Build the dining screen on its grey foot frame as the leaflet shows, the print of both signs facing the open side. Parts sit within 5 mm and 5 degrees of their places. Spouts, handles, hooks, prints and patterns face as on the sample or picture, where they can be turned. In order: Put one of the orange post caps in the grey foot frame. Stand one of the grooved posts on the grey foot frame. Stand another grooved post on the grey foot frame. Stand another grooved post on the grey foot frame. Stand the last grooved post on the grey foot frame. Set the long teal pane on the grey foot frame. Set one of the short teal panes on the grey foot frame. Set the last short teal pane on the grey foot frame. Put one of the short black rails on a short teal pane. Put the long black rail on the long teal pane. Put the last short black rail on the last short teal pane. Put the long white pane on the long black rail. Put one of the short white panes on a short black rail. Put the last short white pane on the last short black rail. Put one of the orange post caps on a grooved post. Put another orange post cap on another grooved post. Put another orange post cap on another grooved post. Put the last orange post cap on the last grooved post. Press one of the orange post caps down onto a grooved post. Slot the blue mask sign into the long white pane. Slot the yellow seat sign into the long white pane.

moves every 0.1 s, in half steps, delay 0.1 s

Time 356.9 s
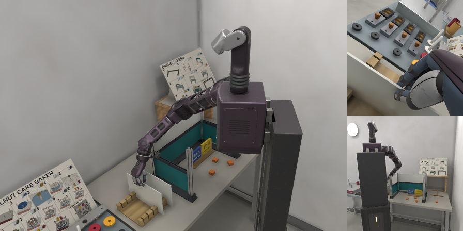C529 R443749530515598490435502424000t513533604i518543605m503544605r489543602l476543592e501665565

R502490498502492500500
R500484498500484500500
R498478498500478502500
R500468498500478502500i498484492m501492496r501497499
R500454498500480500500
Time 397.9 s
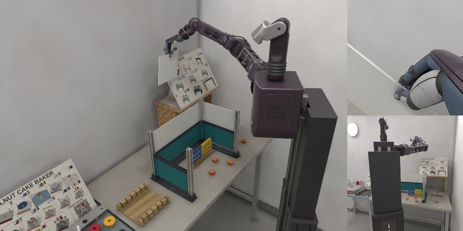C529 R486616621474592470406483530000t513533604i518544605m504543605r490542603l478541591e577613619

R500510478502490500500
R497524460506480500500
R496534446508472499500
R495544434508464499500
R495548428508460501500t499526487m500496498
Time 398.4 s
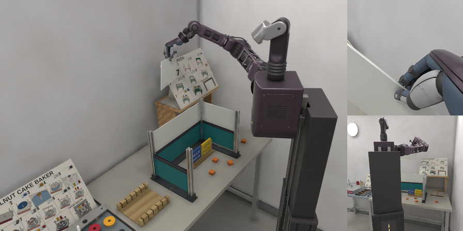C529 R485620616477593470403482518000t513533604i518544605m504543605r490542603l478541591e577615619

R495550428510458501500
R493550428510460499500
R492550426510460499500
R492550424510460499500
R492550424510460499500
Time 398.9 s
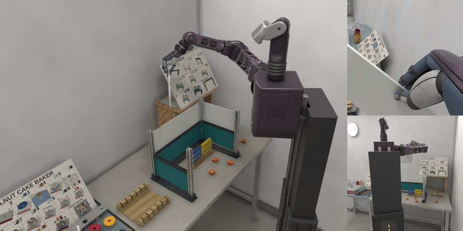C529 R484633599487595472403482483000t513533604i518544605m504543605r490542603l477541591e574618619

R492550426510460499500e467504492
R492550426508460501500
R492550424510458501500
R492550424510458499500
R492550424510460499500
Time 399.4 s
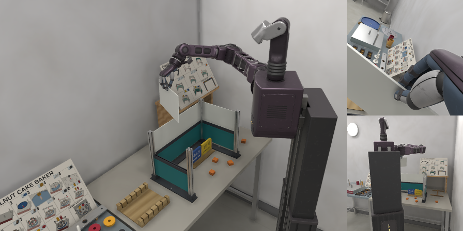C529 R481646581496597478415485450000t513533604i518544605m504543605r490542603l477541591e565620617

R492552424510460499500
R492550426510460501500
R493548430508462501500
R495542436508466499500
R496530452506474500500e464504481
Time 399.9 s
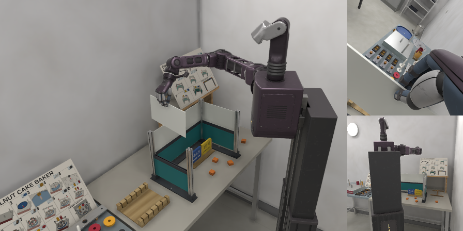C529 R479659564503599486437491423000t513533604i518544605m504543605r490542603l477541591e552625612

R500518468504484500500
R501508484502492502500
hold
hold
hold
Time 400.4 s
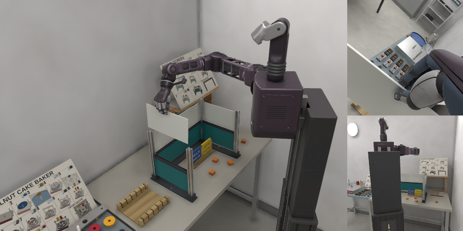C529 R478664558505599489448493415000t513533604i518544605m504543605r490542603l478541591e547626609

Rt500526487r500496498l501499500
R500498494500502500500
R500500494500504500500
R499502492502506500500
R497506492502508502500
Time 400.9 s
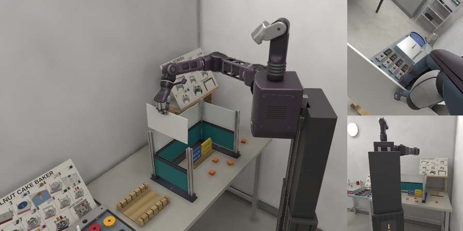C529 R478664557504599489447493415000t513533604i518544605m504543605r489541603l478541591e547626609

R497508490502508502500
R499514492502506502500
R501518492
R504520494500502502500
R506516494
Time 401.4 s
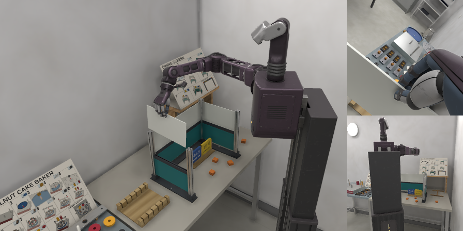C529 R477667556503600491443494418000t513533604i518544605m504543605r489541603l478541591e547626609

R508510493
R510504493
R508500493
R508498493
R508498493
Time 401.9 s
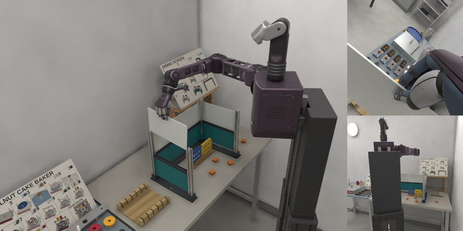C529 R478670555502600490442493419000t513533604i518544605m504543605r489541603l478541591e548628610

R510498495
R510498497
R512498499
R512498499
R512498499t501526487r501495498l500499499
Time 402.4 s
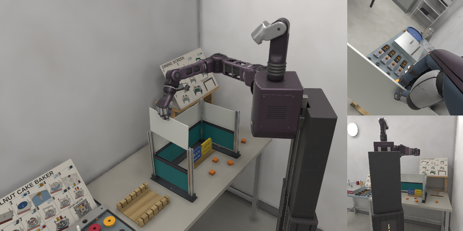C529 R480670555502600490442493419000t513533604i518544605m504543605r489541603l478541591e549628610

R510498499
R510500499
R508500495r501497499
R508500493500500498500
R506502494
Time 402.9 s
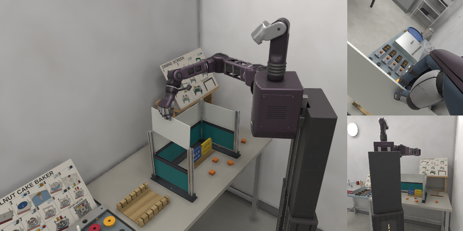C529 R482670555502600490442493419000t513533604i518544605m504543605r489541603l478540590e551628611

R502504496498500496500
R498506498496500496500
R496506500496500496500
R496506502498500496500
R496504502498500496500
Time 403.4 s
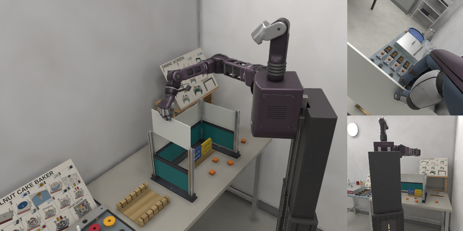C529 R482672555505599488442493419000t513533604i518544605m504543605r489541603l477541590e550629611

R496504502498500496500
hold
hold
R502498496500500500500t500526487r501496498
hold
hold
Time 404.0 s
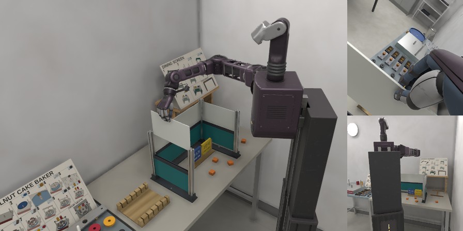C529 R481673556507599486442493419000t513533604i518544605m504543605r489541603l477541590e549630610

R502498498
R500500500
R500500500500498500500
R500500500
R500500500500498498500
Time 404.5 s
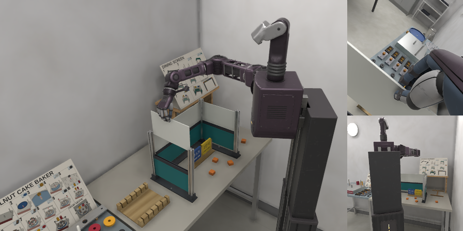C529 R481673556508599486442493419000t513533604i518544605m504543605r489541603l477540590e549630610

R498502500500498498500
R496502500
R496504500500498500500r502495497
R496506498
R496510494
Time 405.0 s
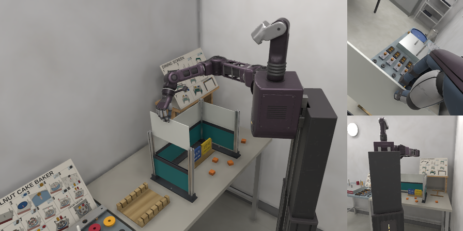C529 R480674557509599486443493418000t513533604i518544605m504543605r489541603l477540590e548631609

R495510492r501494497l500502501
R495512490
R495514492
R498518496
R502520502
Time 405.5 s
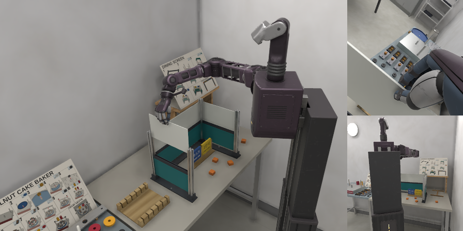C529 R478678556509599486444493418000t513533604i518544605m504543605r489541603l478542591e546632608

R506522504
R508524505
R508528505
R504536502e504512500
R502544498e498514496
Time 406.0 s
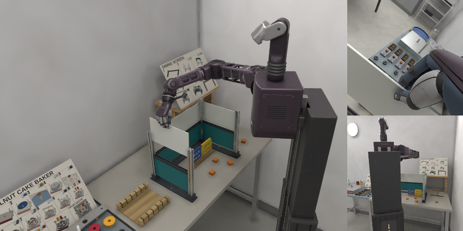C529 R479684557509599486444493418000t513533604i518543605m504543605r489541603l478542591e547635608

R500552496e493518492
R500554496
R500556496
R500554496
R500546496
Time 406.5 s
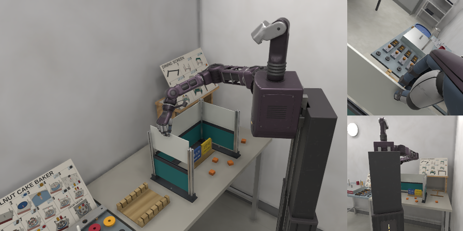C529 R479697557509599486444493418000t513533604i518543605m504543605r489541603l478542591e546640607

R500536494
R502518496
R502506496
hold
hold
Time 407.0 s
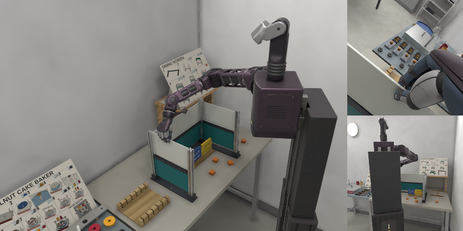C529 R478705557509599486444493418000t513533604i518543605m504543605r489541603l478542591e545645605

hold
hold
R502496498
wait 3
R502486496
R502470496
R502442498
R502418498
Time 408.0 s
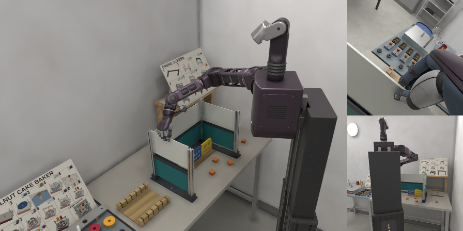C529 R478701557509599486444493418000t513533604i518543605m504543605r489541603l478542591e545644605

R504398496e501446514
R504390496
R502384498
R502390498
R502406498502500500500
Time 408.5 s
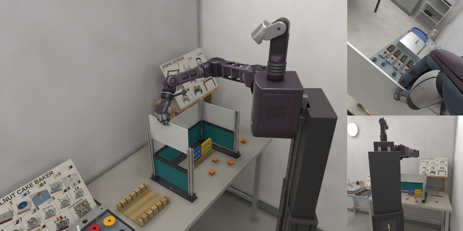C529 R478679557509599486444493418000t513533604i518543605m504543605r489541603l478542591e547632608

R502428498502500502500
R502458496504500504500
R500480496506500506500
R500492496506500506500
R500494498506500506500
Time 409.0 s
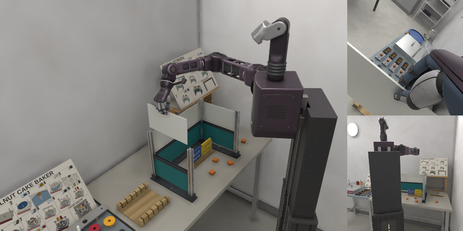C529 R478664557506599489444495418000t513533604i518543605m504543605r489541603l478542591e547626609

hold
hold
hold
hold
hold
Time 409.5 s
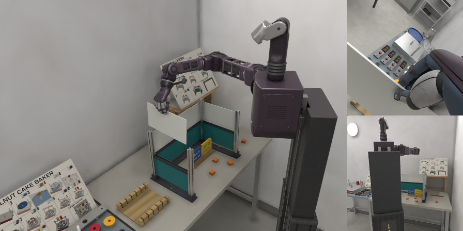C529 R478663557504600491444495417000t513533604i518543605m504543605r489541603l478542591e547625609

R504500496
hold
hold
hold
R506500496
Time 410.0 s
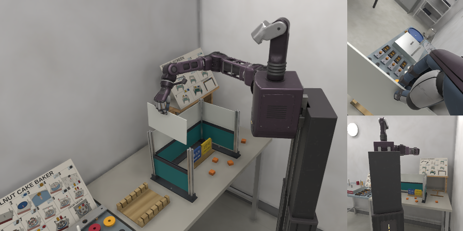C529 R478664557504600491444495417000t513533604i518543605m504543605r489541603l478542591e547625609

R510502493500500498500
R513506491
R517508489498500498500
R519510489498498498500r502493496
R519510489498498496500
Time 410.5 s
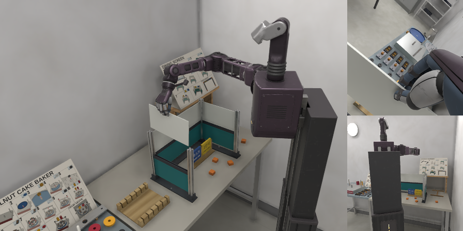C529 R480665556506599491444495417000t513533604i518543605m504543605r489541603l478542591e548626610

R517510489e508498505
R513510489498500496500r501495497
R510510493
R504508496500500500500
R502508498
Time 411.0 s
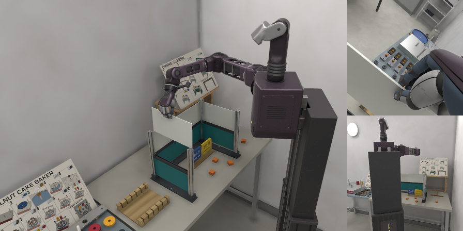C529 R484668554508599489444495417000t513533604i518543605m504543605r490541602l478542591e549627610

R500506500
R498504500
R494500502
R494498502
R494498504
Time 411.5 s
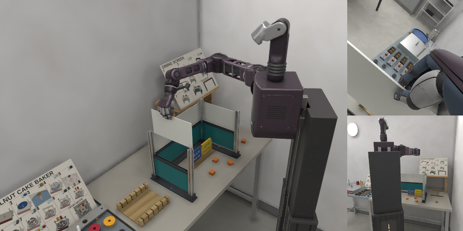C529 R482670555508599489444495417000t513533604i518543605m504543605r490541602l478542591e549627610

R496494502
R496488500
R498482500
R498480500
R498480500502500502500
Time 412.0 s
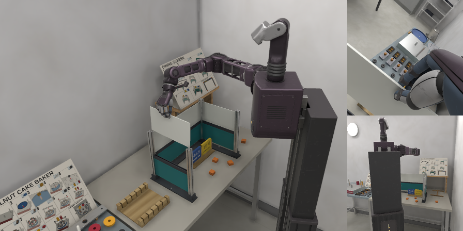C529 R481668556508599489444495417000t513533604i518543605m504543605r490541602l478542591e548627610

R494482498t501527487r500496497
R492484499502500504500
R490486499504500504500
R490490499504500504500
R494492498504500504500
